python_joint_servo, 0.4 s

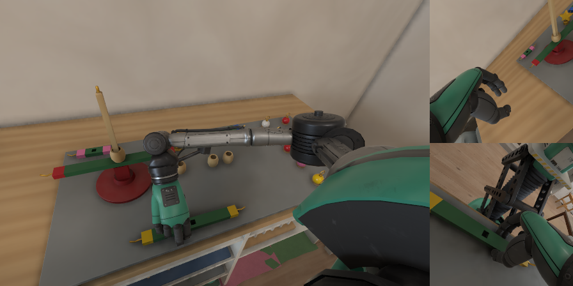R joints 68 53 -79 105 104 -95 -110, 344 -177 27, -1 0 -100, -95 32 1, 31, tips 15 24 124, 23 69 125, 6 69 125, -10 40 66, -21 39 60. L joints 93 62 -62 109 86 -76 14, 524 200 308, 1 -1 -100, -85 52 -1, 26, tips 15 -27 124, 24 -67 125, 6 -68 125, -10 -40 66, -22 -39 60. Torso joints 221. Base. Head -40 34. Camera 134 -57 519, 54 -53 -65, -64 -77 10
right.servo_j([1.191, 0.917, -1.381, 1.833, 1.813, -1.652, -1.920])
right.gripper.move(0.031)
right.move_thumb(0.015, 0.024, 0.124)
right.move_index(0.023, 0.069, 0.125)
right.move_middle(0.006, 0.069, 0.125)
right.move_ring(-0.010, 0.040, 0.066)
right.move_little(-0.021, 0.039, 0.060)
left.servo_j([1.621, 1.088, -1.080, 1.896, 1.495, -1.331, 0.250])
left.gripper.move(0.026)
left.move_thumb(0.015, -0.027, 0.124)
left.move_index(0.024, -0.067, 0.125)
left.move_middle(0.006, -0.068, 0.125)
left.move_ring(-0.010, -0.040, 0.066)
left.move_little(-0.022, -0.039, 0.060)
torso.move(0.221)
base.move(0.000, 0.000, 0.000)
head.move(-0.698, 0.599)

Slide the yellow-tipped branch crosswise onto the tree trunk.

right.servo_j([1.191, 0.919, -1.380, 1.835, 1.813, -1.651, -1.920])
right.gripper.move(0.011)
right.move_thumb(0.015, 0.027, 0.124)
right.move_index(0.023, 0.062, 0.125)
right.move_middle(0.006, 0.063, 0.125)
left.move_thumb(0.016, -0.026, 0.125)
left.move_index(0.024, -0.067, 0.126)
left.move_ring(-0.010, -0.040, 0.065)
left.move_little(-0.021, -0.039, 0.060)
head.move(-0.698, 0.598)
